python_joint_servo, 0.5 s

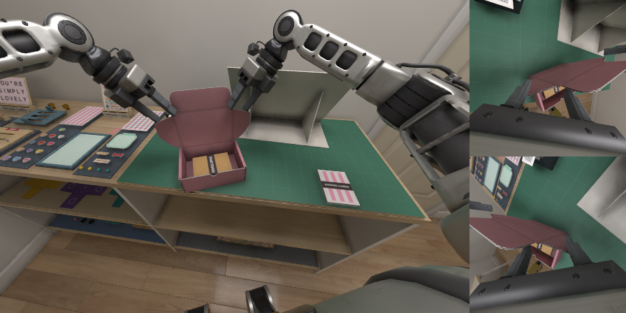R joints 86 38 -70 75 105 -83 10, 550 -139 207, 8 53 -85, 47 -77 -44, 65. L joints 104 33 -100 74 124 -68 10, 551 84 206, 7 -52 -85, -47 -77 43, 66. Torso joints 419. Base. Head -14 45. Camera 119 -19 434, 69 -17 -71, -24 -97 0
right.servo_j([1.509, 0.668, -1.222, 1.309, 1.838, -1.455, 0.183])
right.gripper.move(0.065)
left.servo_j([1.818, 0.570, -1.743, 1.297, 2.167, -1.179, 0.167])
left.gripper.move(0.066)
torso.move(0.419)
base.move(0.000, 0.000, 0.000)
head.move(-0.238, 0.786)

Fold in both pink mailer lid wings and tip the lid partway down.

right.servo_j([1.489, 0.635, -1.241, 1.279, 1.840, -1.451, 0.392])
right.gripper.move(0.060)
left.servo_j([1.788, 0.540, -1.760, 1.271, 2.190, -1.167, 0.365])
left.gripper.move(0.063)
head.move(-0.236, 0.785)
